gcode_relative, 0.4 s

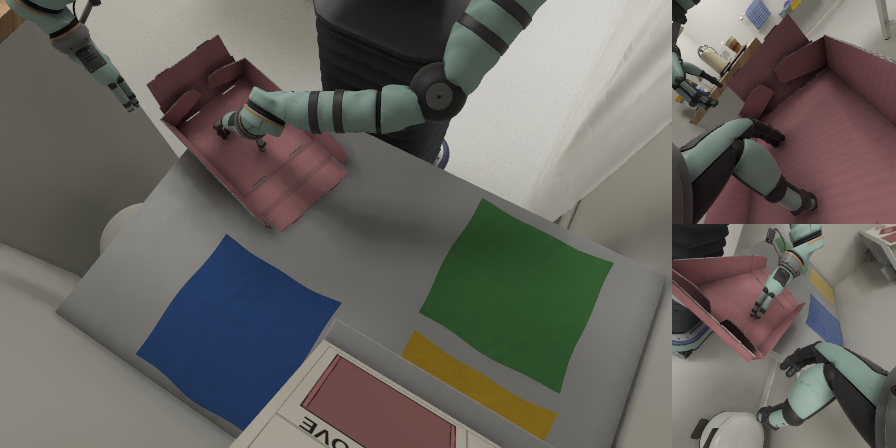R 471 -388 913, -5 -15 -99, 31 94 -16, 55, tips 13 6 104, 18 74 105, 4 73 105. L 401 -165 814, 1 -2 -100, -8 100 -2, 77, tips 14 4 103, 18 -86 105, 3 -86 105. Base. Camera 718 282 1598, -30 -21 -93, -51 86 -3

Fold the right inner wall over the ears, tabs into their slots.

T1 G91 G1 X-43.9 Y-11.1 Z17.7 A-10.5 B3.4 C1.3 S45.2
T1 M100 (thumb) 0.1 3.5 0.1
T1 M100 (index) 0.0 -3.8 -0.1
T1 M100 (middle) 0.0 -4.2 0.1
T2 G91 G1 X0.0 Y0.0 Z0.0 A0.0 B0.0 C0.0 S61.7
